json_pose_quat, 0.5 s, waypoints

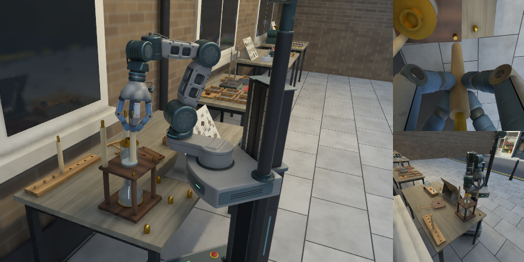R 388 -26 398, 15 18 -97, 9 98 19, 17, tips 0 -19 156, 19 0 156, 0 18 156, -17 0 157. Base. Camera 622 1020 835, -39 -84 -39, -92 40 6
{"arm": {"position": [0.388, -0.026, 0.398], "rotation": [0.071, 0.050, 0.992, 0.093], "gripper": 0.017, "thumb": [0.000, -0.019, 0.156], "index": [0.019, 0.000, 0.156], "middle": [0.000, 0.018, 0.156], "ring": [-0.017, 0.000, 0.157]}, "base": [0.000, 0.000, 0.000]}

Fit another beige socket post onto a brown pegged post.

{"arm": {"position": [0.386, -0.028, 0.360], "gripper": 0.003, "thumb": [0.000, -0.011, 0.153], "index": [0.005, -0.002, 0.149], "middle": [0.000, 0.005, 0.150], "ring": [-0.004, -0.002, 0.151]}}
